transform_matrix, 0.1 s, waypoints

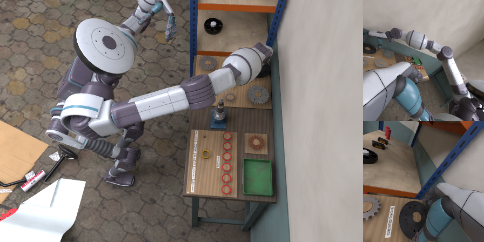R 824 352 870, 1 2 -100, 44 90 2, 105, tips 21 -5 154, 33 120 155, 9 120 155. L 296 269 1151, -40 -86 -32, -92 35 20, 119, tips 21 14 152, 30 -130 154, 6 -130 154. Base. Camera 604 -826 2341, -9 47 -88, 99 14 -2
right matrix: -0.896 0.444 0.006 0.824 0.444 0.896 0.016 0.352 0.001 0.017 -1.000 0.870; gripper: 0.105; thumb: 0.021 -0.005 0.154; index: 0.033 0.120 0.155; middle: 0.009 0.120 0.155
left matrix: 0.057 -0.915 -0.399 0.296 -0.366 0.353 -0.861 0.269 0.929 0.196 -0.315 1.151; gripper: 0.119; thumb: 0.021 0.014 0.152; index: 0.030 -0.130 0.154; middle: 0.006 -0.130 0.154
base: 0.000 0.000 0.000

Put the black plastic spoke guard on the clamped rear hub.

right matrix: -0.892 0.452 0.006 0.824 0.452 0.892 0.019 0.360 0.003 0.020 -1.000 0.862; gripper: 0.104; thumb: 0.021 -0.004 0.154
left matrix: 0.057 -0.915 -0.399 0.296 -0.366 0.353 -0.861 0.269 0.929 0.195 -0.315 1.151; thumb: 0.021 0.013 0.152
